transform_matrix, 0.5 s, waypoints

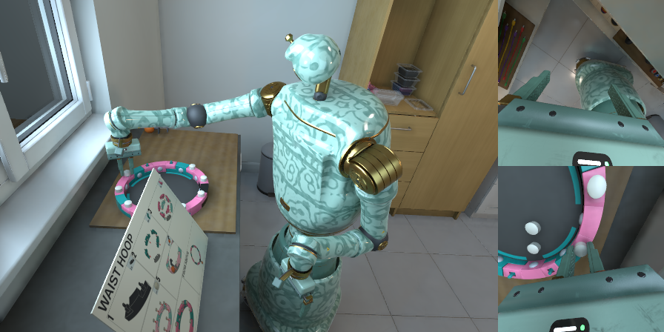R 623 -369 848, 0 0 -100, 100 -1 0, 23. L 254 237 690, 0 0 -100, 0 -100 0, 110. Base. Camera 697 665 1533, -42 -73 -54, -89 45 8
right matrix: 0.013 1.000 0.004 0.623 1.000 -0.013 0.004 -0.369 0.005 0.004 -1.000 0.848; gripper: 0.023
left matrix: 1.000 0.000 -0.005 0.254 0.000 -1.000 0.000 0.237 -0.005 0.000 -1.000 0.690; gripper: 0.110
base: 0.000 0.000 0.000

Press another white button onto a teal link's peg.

right matrix: 0.013 1.000 0.005 0.623 1.000 -0.013 0.004 -0.370 0.004 0.005 -1.000 0.839; gripper: 0.000
